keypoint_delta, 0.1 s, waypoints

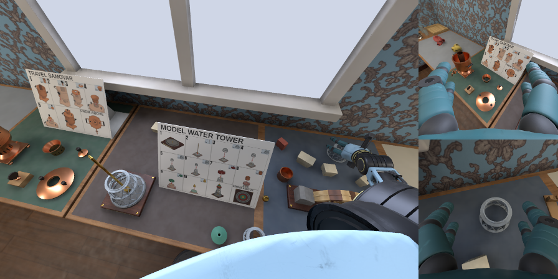R 604 620 404, 34 62 71, 90 1 -43, 105, tips 19 -61 131, 19 60 131, -19 60 131, -19 -60 131. L -605 213 170, -43 38 82, 88 0 47, 112, tips 19 66 131, 19 -66 131, -19 -66 131, -19 66 131. Base. Head -18 54. Camera 722, 0 81 59, 100 0 0

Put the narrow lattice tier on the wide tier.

R520513502507501497498500500t500500500i500500500m500500500r500500500 L499500500502500500502500501i500500500m500500500r500500500 B500499500 E500500
